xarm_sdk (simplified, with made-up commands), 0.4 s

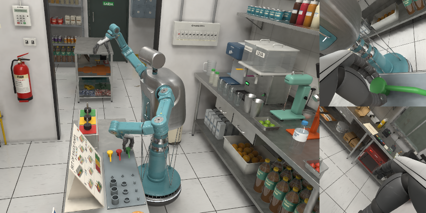R 403 -408 487, 0 0 -100, 100 0 0, 96, tips 15 -12 123, 21 106 124, 4 106 125. L 356 319 37, 0 0 -100, 83 55 0, 32, tips 15 -21 125, 24 -68 126, 7 -68 126. Base. Camera 731 1739 1039, -34 -84 -42, -94 34 8
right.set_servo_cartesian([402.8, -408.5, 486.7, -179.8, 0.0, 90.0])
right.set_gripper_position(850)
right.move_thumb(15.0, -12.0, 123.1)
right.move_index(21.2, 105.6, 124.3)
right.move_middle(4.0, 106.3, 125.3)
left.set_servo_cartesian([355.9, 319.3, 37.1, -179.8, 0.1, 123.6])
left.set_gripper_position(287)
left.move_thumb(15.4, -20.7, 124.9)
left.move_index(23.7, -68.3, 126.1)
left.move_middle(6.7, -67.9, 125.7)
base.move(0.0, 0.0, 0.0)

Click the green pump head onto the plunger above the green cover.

right.set_servo_cartesian([402.9, -408.4, 486.7, -179.8, 0.0, 90.0])
left.set_servo_cartesian([356.1, 319.4, 37.1, -179.8, 0.1, 123.6])
left.set_gripper_position(129)
left.move_thumb(17.4, -48.2, 116.5)
left.move_index(21.8, -54.0, 122.0)
left.move_middle(5.8, -55.7, 121.1)
base.move(-0.1, -0.1, 0.0)
